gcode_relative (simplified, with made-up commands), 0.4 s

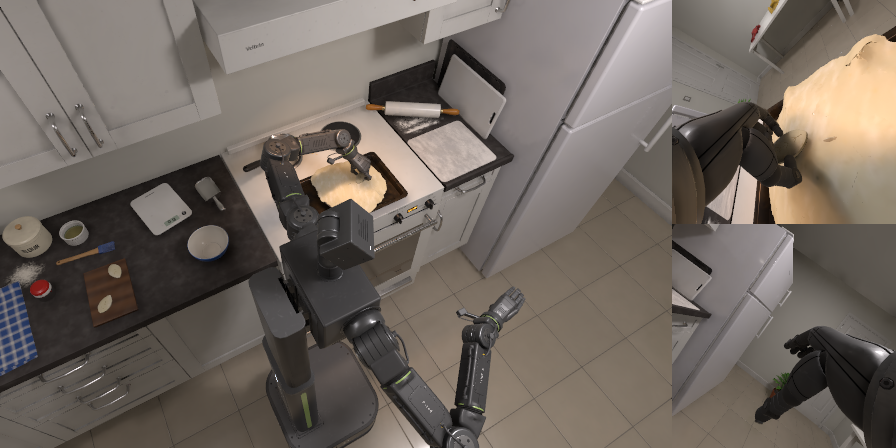R 532 -228 192, 58 24 -78, 78 13 62, 81, tips 13 -11 103, 18 89 104, 3 89 105, -11 90 102, -23 87 86. L 454 493 83, 16 9 -98, -47 88 0, 19, tips 14 -18 90, 14 -61 92, 5 -37 54, -9 -35 48, -18 -34 44. Base. Camera -213 -515 1465, 28 50 -82, 88 -47 0

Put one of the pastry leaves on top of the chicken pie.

T2 G91 G1 X-0.2 Y-0.1 Z-9.0 A0.0 B0.0 C0.0 S3.6
